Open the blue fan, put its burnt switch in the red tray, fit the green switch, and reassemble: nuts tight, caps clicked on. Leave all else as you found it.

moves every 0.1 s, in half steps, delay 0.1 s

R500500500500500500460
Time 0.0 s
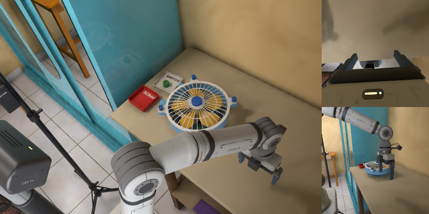C551 R542739359499600499573500431110e464646322

R494500506500500500460
R486498515501500498460
R470496531
R452494548502500501460
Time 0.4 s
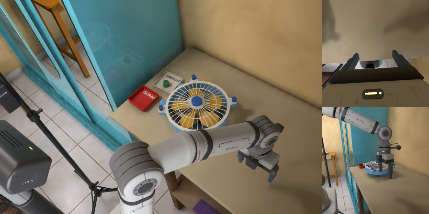C551 R540739361500600500573500431096e463646322

R441494562502500501460
R438494567500500500460
R436494566500500500460
R436494566
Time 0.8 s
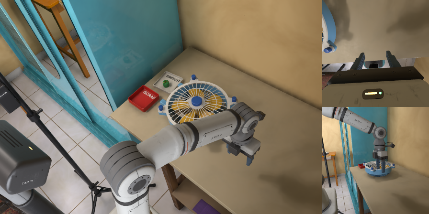C551 R528738374500600500573499431060e459645323

R436494566
R435494568
R435494568
R436494566
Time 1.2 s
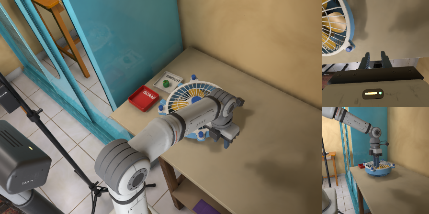C551 R514737388501600500573499431033e456645324

R437494565
R438494563
R449496553
R465498537
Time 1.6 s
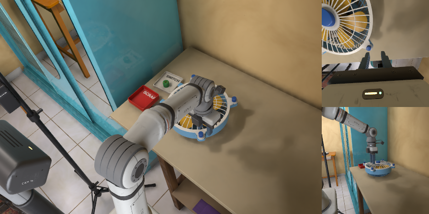C551 R502736402501600500573499431033e455645327

R481498519
hold
hold
R500500500
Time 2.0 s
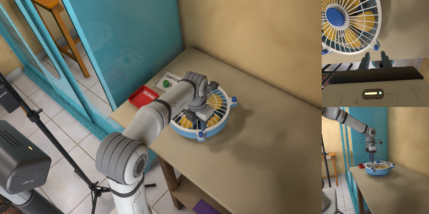C551 R498735406500600500573500431033e455646329

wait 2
R500502500500500500496
R503512499
R503526499
R504546498
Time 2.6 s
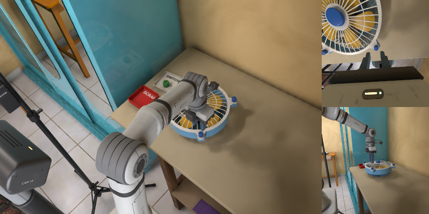C551 R498736406500600500573500431029e455646330

R504558498
R503554499
R502542501
R500532500
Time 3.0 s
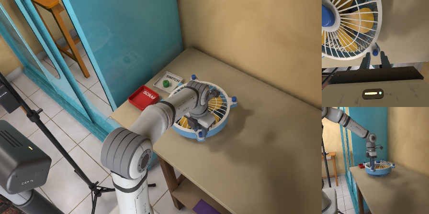C551 R499747406500600500573500431029e457647333

R500526500
R500514500
R500508500500500500471
hold
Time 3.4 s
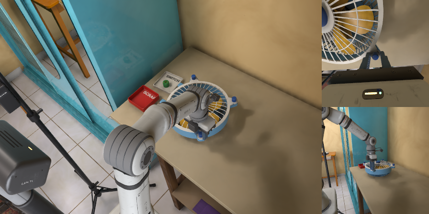C551 R499751406501600500573500431029e458647335

hold
hold
hold
hold
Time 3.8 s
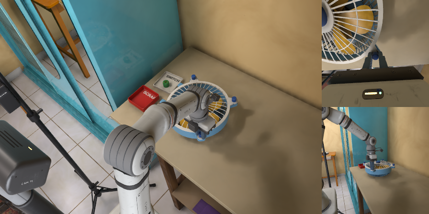C551 R499751406500600500573500431018e458647335

R500508500502500501500
R500506500506500501500
R500504500509500501500
R500502500512500500500
R500500500511500502500
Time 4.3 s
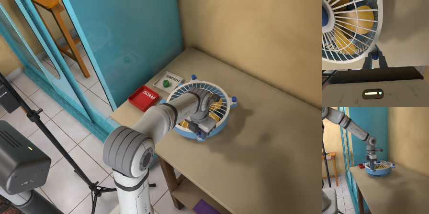C551 R499751406500600503573502432018e458647334

R500494500
R500486500498500499500
R500474500492500498500
R500464500491500499500
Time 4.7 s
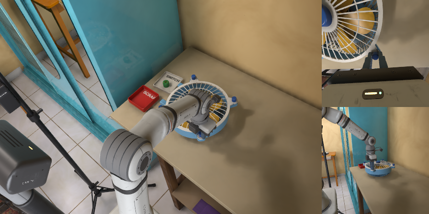C551 R499750406500600507573505432018e457646332

R500460500490500501500
R500462500492500502500
R500476500496500500500
R500490500498500499500
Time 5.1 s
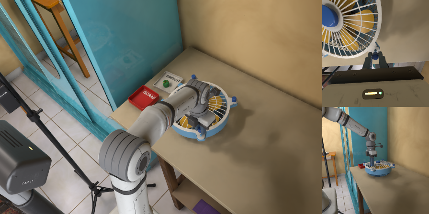C551 R499742406499600501573501431018e456646331

hold
hold
R501502487500494500500
R502502471500488500500
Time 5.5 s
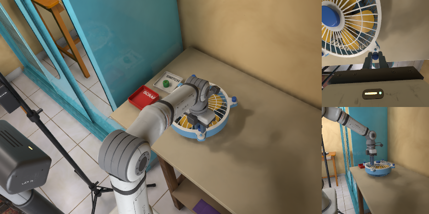C551 R499741406500600500573500431018e456646331

R503500448500478500500
R503502429500468500500
R504522425500466500500
R504546432498468499500
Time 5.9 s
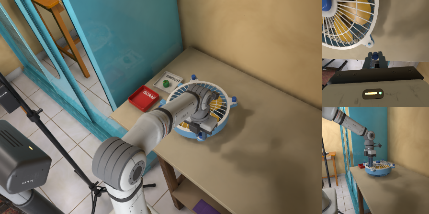C551 R499741396500600500582501443018e453645324

R503576453498476499500
R503594469500486500500
R502600482500494500500
R501596491500496500500
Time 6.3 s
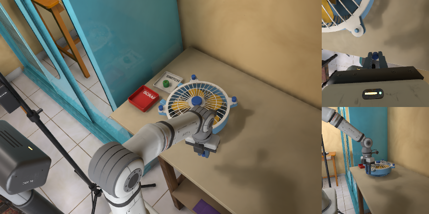C551 R500756385499600500591501459018e453645323

R500578496
R499558497
R500538500
R500526500
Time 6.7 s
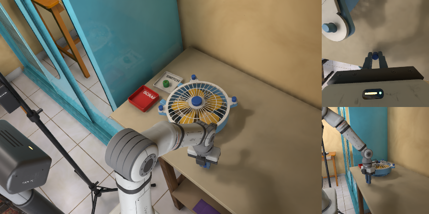C551 R500773383499600500592501461018e460647332

R500512500
R500510500
R500510500500500500500
hold
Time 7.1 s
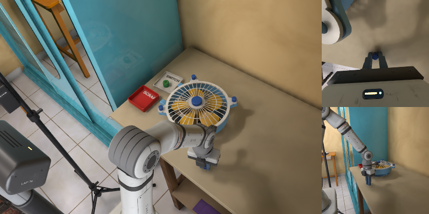C551 R500775383500600500592500460018e462647334

hold
R500510500500500500515
hold
hold
hold
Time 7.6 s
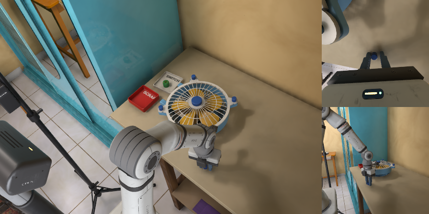C551 R501775383500600500592500461031e462647334

R492508502
R493498503
R493480503
R498446503
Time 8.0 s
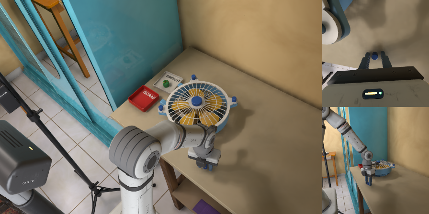C551 R500774383500600499592500461033e462647334

R501418503
R506402513
R515400525
R527408544
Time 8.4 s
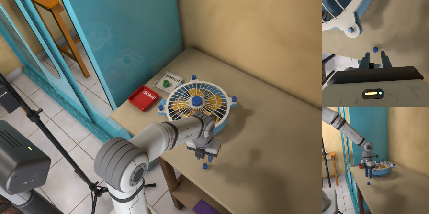C551 R501757385500600500592500460033e455645326

R535422561
R544442578
R549462589
R553480593
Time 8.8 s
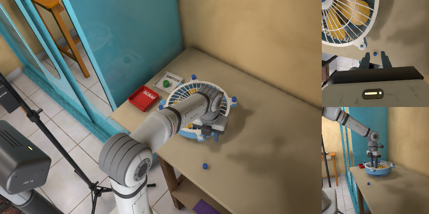C551 R509742399500600500592500460033e457646329

R556492597
R556498597
R554502596
R554502596
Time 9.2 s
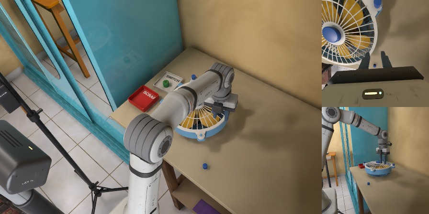C551 R521740419500600499592500460033e468652345

R553500593
R551500590
R545500579
R533500558
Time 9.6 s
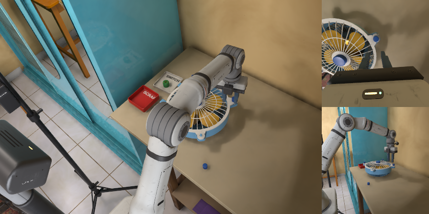C551 R532740438500600499592500460033e479662361

R520500536
R508498517
hold
hold
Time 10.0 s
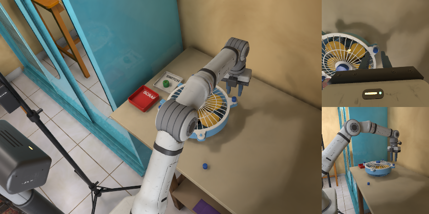C551 R536740445500600500592500460033e484670369

hold
hold
R501514498500500500497
R499530497
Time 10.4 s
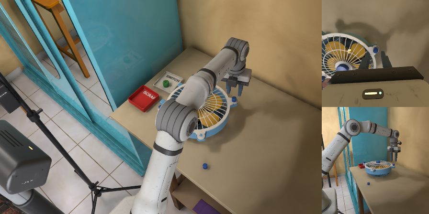C551 R536741445500600500592500460033e484669369

R499540497
R501542498
R500538500
R500530500
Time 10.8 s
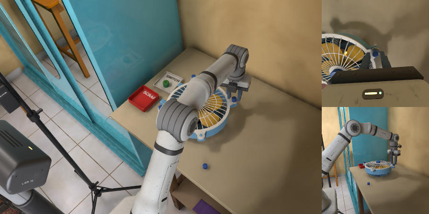C551 R536749444500600500592500460030e484670370

R498516499
hold
hold
R500502500500500500470
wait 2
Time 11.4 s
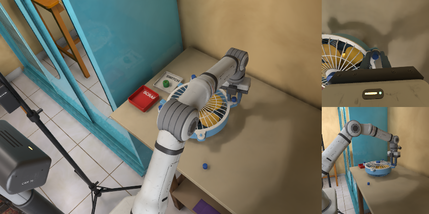C551 R536752444500600500592500460030e484671370

hold
hold
hold
hold
R500500500500500504500
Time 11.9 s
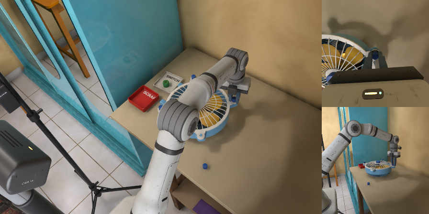C551 R536751444500600500592500460017e484671370

R500498500501500510500
R500496500499500513500
R500494500500500512500
R500492500
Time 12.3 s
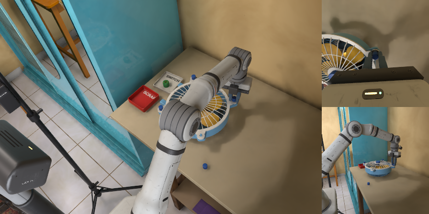C551 R536751444494600500592505460017e486672371

R501482498501500498500
R501470498500500493500
R500464500499500490500
R498460499499500490500
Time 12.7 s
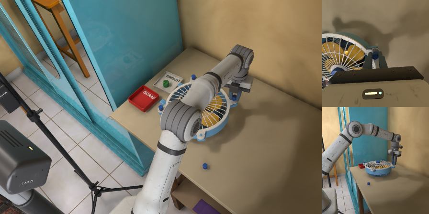C551 R536748444494600500592506460017e486672370

R498460499501500491500
R500474500
hold
hold
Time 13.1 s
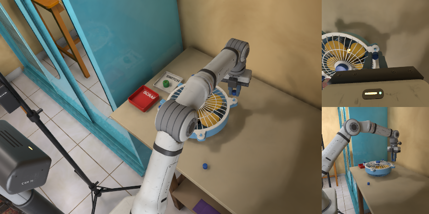C551 R536740444500600500592500460017e483669368

hold
R504500509500504500500
R508500521500510500500
R516502543500520500500
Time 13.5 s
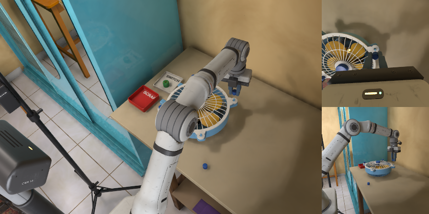C551 R536740445500600500591500459017e484670369

R524502557500528500500
R529508564500532500500
R528520562500532500500
R521552550502524501500
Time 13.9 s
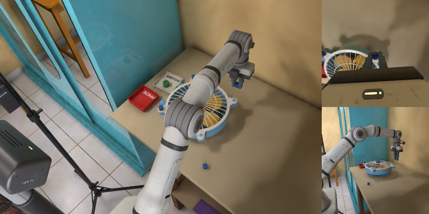C551 R541741456500600500582500443017e489681379

R514586534502516501500
R509604520500510500500
R504606512501506498500
R501594505
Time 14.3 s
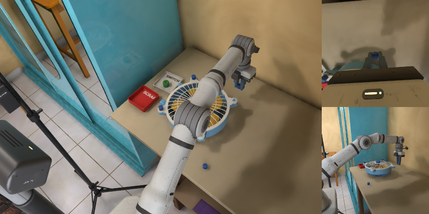C551 R545757464499600500574500433017e494694386

R501576503500502500500
R500552500
R500534500
R498514499
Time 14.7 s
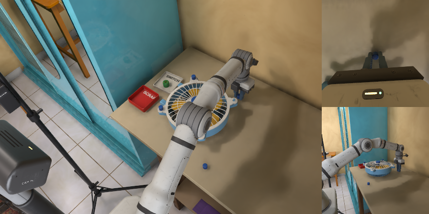C551 R545773464499600499573500431017e495698388

hold
hold
R500502500500500500516
hold
hold
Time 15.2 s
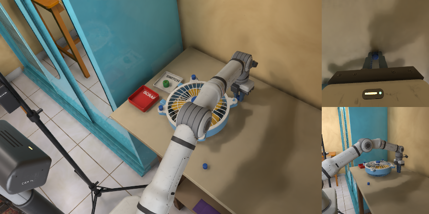C551 R545775464500600500573500431017e495698388

hold
hold
R502502497
R502500497
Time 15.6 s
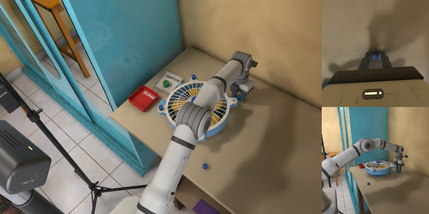C551 R545775465500600500573500431033e494698388

R502488497
R501470498
R497440501
R492416502
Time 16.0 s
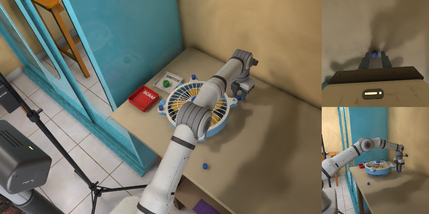C551 R545771464500600500573500431033e494697388

R480400506
R465398511
R444410519
R426426525
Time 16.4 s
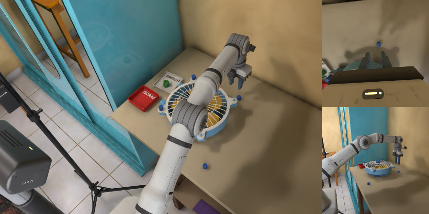C551 R540751466500600500573500431033e491693387

R409448531
R399466532
R395482534
R395494534
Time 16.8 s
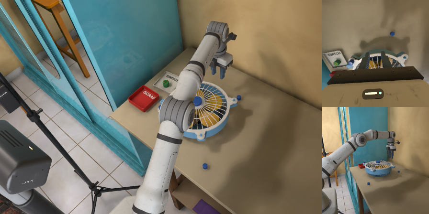C551 R520741473500600500573500431033e482689389

R400500533
R410500529
R433498522
R458500514
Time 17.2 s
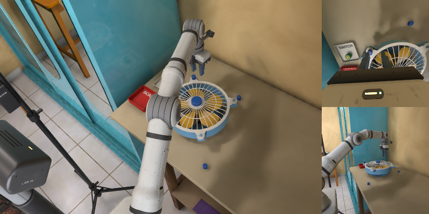C551 R500740480500600500573499431033e472687392

R481500507
hold
hold
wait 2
R501514498502500501496
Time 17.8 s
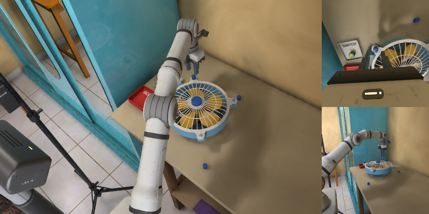C551 R497740482500600500573500431033e470687393

R501528498
R501538498
R500542500
R501538498
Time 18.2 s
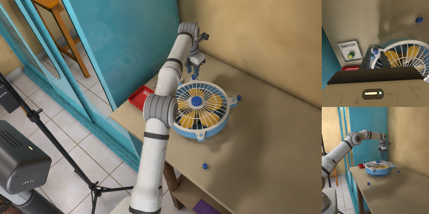C551 R497745481500600500573501431029e470686392

R501530498
R500516500
hold
hold
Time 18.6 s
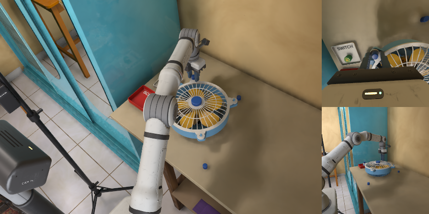C551 R497751481500600500573500431029e470687392

R500502500500500500471
hold
R499502502
hold
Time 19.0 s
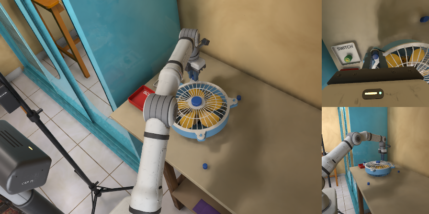C551 R497751481500600500573500431018e470687392

R500502500499500502500
R499500502495500501500
R499498502491500499500
R499496502488500500500
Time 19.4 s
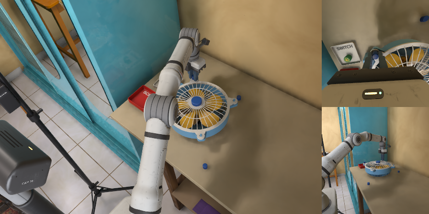C551 R497751481500600498573499431018e470688393

R500492500488500500500
R500492500
R500482500501500498500
R500470500507500500500
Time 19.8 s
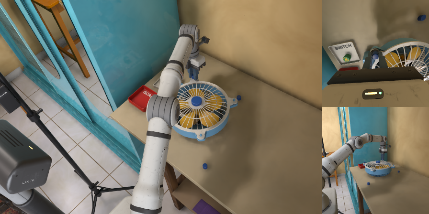C551 R497750481500600492573495431018e470694397

R500462500512500500500
R501458498512500500500
R499460497507500500500
R500476500
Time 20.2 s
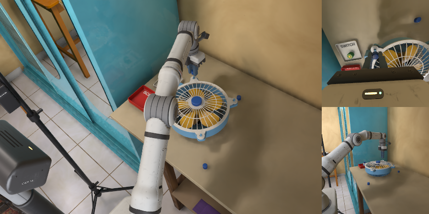C551 R497742481500600499573499431018e470688393

R499492502502500501500
hold
hold
R489500491
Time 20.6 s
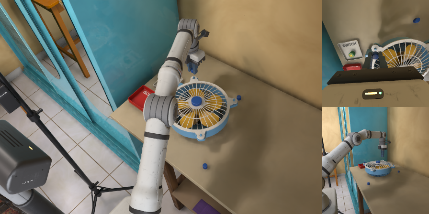C551 R497740481500600500573500431018e470687392

R475500483500502500500
R450498467500506500500
R429498455500510500500
R414498445500510500500
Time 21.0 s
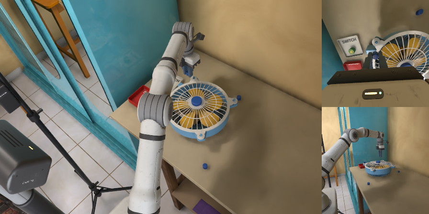C551 R490741477500600500571500429018e467680388

R408496439500510500500
R405498437499512502500
R405498437499512502500
R404502439499512502500
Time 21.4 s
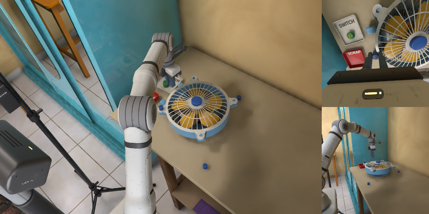C551 R470740464500600501564501424018e457666375

R405506440500512500500
R408518439500512500500
R413532442499510502500
R422556450499510502500
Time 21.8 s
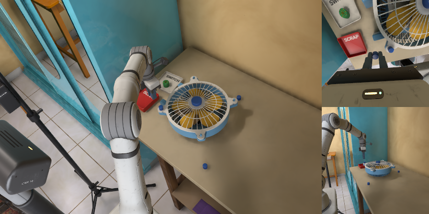C551 R450743452500600501558501418018e448657364

R435576460499508502500
R452592471499506502500
R468600480500504500500
R481590489500502500500
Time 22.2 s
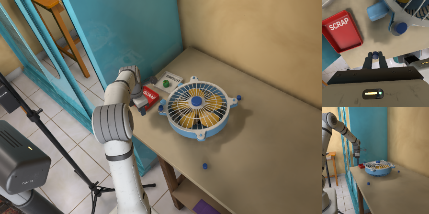C551 R438760444500600500553500415018e443656362

R491574495
R498550499
R501532498
R500514500
